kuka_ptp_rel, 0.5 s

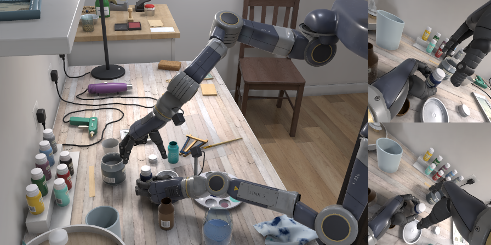R joints 6 99 -111 60 75 -55 64, 659 -7 125, -1 1 -100, 100 0 -1, 96, tips 16 -10 124, 24 103 125, 6 102 126, -10 40 65, -21 38 58. L joints 27 37 -72 70 -10 -19 122, 656 -3 34, 42 -81 -41, -89 -46 -2, 30, tips 15 -23 125, 24 -68 126, 7 -68 125, -10 -43 56, -22 -41 51. Torso joints 497. Camera 693 847 768, -14 -84 -53, -99 16 2

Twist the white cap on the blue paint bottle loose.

R: PTP_REL {A1 -0.87, A2 -0.74, A3 -1.12, A4 0.05, A5 -2.05, A6 -0.61, A7 3.66}
R: GRIP(78.0)
R: SET_thumb({thumb_x -1.0, thumb_y 16.4, thumb_z 0.7})
R: SET_index({index_x 0.1, index_y -10.7, index_z 0.7})
R: SET_middle({middle_x -0.2, middle_y -11.9, middle_z 0.4})
R: SET_ring({ring_x 0.2, ring_y 0.9, ring_z 0.7})
R: SET_little({little_x -0.1, little_y 0.9, little_z 1.4})
L: GRIP(14.6)
L: SET_thumb({thumb_x 0.6, thumb_y -2.5, thumb_z -1.0})
L: SET_middle({middle_x -0.3, middle_y 0.9, middle_z 0.0})
